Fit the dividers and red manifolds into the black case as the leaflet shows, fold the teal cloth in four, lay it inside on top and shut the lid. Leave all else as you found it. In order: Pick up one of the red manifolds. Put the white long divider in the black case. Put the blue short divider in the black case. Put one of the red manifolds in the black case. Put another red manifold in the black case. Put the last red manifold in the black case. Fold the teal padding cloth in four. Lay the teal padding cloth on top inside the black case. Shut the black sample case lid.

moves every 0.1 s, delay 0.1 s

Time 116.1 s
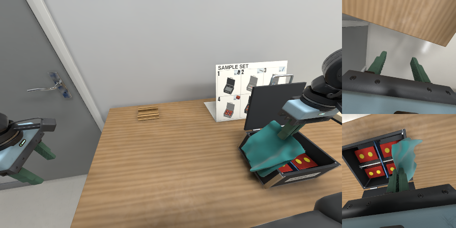C541 R590579311500600500401500484003e641541259 L410588290500600500523500403060e360542231 E489541

R539514507
R536516507
R534518506
R533519506
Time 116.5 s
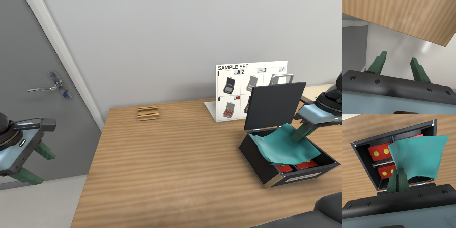C541 R607586314500600500401500484003e644545250 L410588290500600500523500403060e360542231 E489541

R530520505e501508489
R521520504e500507492
R512520502e500505495
R504520502e500502496
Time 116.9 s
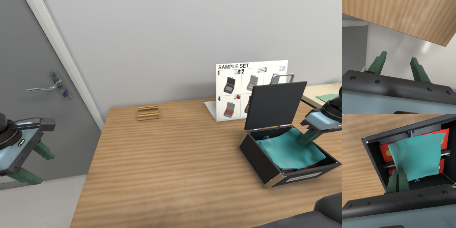C541 R618594316500600500401500484003e645548245 L410587290500600500523500403060e360542231 E489541

R501521500e500502498
R500513500e500502498
hold
hold
